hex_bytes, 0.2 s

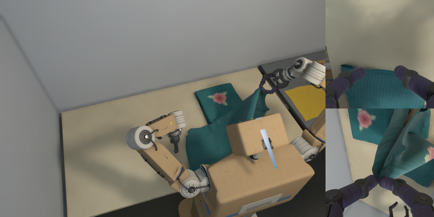R 469 975 860, -44 85 28, 26 42 -87, 0, tips 0 -10 144, 0 6 143. L 27 1227 680, 0 100 -1, -28 0 96, 40, tips 0 29 146, 0 -28 146. Base. Camera 1409, -2 80 60, 100 3 0

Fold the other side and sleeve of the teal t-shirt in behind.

7C680F7FB80480A7FAFFF80080080080080080082A7ED8057FB7F5800AEC800800800800800800800800800
